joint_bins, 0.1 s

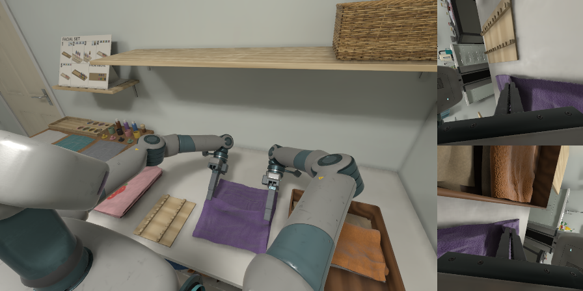R joints 93 22 -122 65 137 -106 -54, 539 -208 857, -79 0 -62, -62 0 79, 5. L joints 85 4 -108 47 134 -112 -46, 562 45 857, -78 0 -62, 62 0 -78, 3. Torso joints 642. Base. Camera 10 -264 1533, 76 34 -54, 37 -93 -7

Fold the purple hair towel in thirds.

133 131 127 136 128 133 131 5 132 132 127 139 129 135 133 1 128 128 128 128
